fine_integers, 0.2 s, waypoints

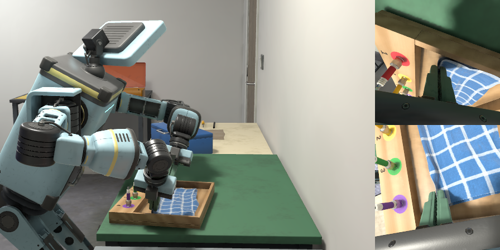R 359 -356 46, -10 52 -85, 97 -13 -19, 2. L 383 -114 45, -25 -47 -85, 97 -14 -20, 2. Base. Camera 506 -1806 557, -3 98 -18, 100 3 0
35858,-35578,4572,-20257,-16757,-3648,224,38292,-11408,4461,21075,19227,-7720,244,0,0,0

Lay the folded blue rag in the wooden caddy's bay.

35233,-35524,3969,-20224,-16676,-3526,0,37664,-11354,3859,21107,19274,-7819,0,3,1,0
